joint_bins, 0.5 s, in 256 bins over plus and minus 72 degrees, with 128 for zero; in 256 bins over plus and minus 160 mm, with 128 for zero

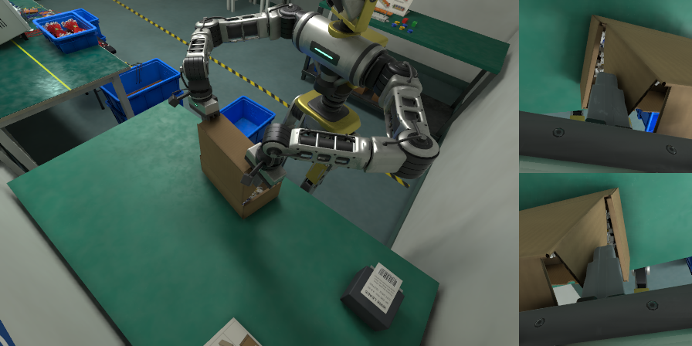R joints 78 33 -76 90 86 -88 55, 486 -108 192, 0 19 -98, 0 -98 -19, 0. L joints 91 41 -95 92 98 -77 50, 485 153 192, 0 -19 -98, 1 -98 19, 0. Torso joints 438. Base. Camera 791 448 787, -44 -42 -79, -77 63 9

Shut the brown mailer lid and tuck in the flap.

124 130 124 139 121 129 137 0 127 129 122 139 120 130 138 1 131 128 128 128
